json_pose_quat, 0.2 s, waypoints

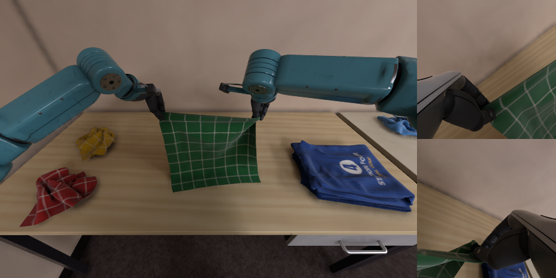R 614 -165 1061, 13 -8 -99, 83 -53 15, 0, tips 22 43 123, 16 56 125, 5 48 122. L 615 154 1062, 8 -18 -98, -99 8 -9, 0, tips 15 -45 122, 17 -54 125, 4 -49 123. Base. Head 0 40. Camera 165 0 1342, 77 0 -64, 0 -100 0
{"right": {"position": [0.614, -0.165, 1.061], "rotation": [0.067, 0.873, 0.481, 0.040], "gripper": 0.000, "thumb": [0.022, 0.043, 0.123], "index": [0.016, 0.056, 0.125], "middle": [0.005, 0.048, 0.122]}, "left": {"position": [0.615, 0.154, 1.062], "rotation": [0.034, 0.670, -0.735, 0.094], "gripper": 0.000, "thumb": [0.015, -0.045, 0.122], "index": [0.017, -0.054, 0.125], "middle": [0.004, -0.049, 0.123]}, "base": [0.000, 0.000, 0.000], "head": [-0.001, 0.698]}

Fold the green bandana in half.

{"right": {"position": [0.650, -0.168, 1.032], "rotation": [0.063, 0.874, 0.481, 0.034], "thumb": [0.019, 0.064, 0.113], "index": [0.019, 0.037, 0.117], "middle": [0.004, 0.048, 0.121]}, "left": {"position": [0.651, 0.157, 1.031], "rotation": [0.020, 0.673, -0.731, 0.110], "thumb": [0.019, -0.066, 0.112], "index": [0.020, -0.036, 0.117], "middle": [0.005, -0.045, 0.121]}, "base": [-0.001, 0.000, 0.001]}
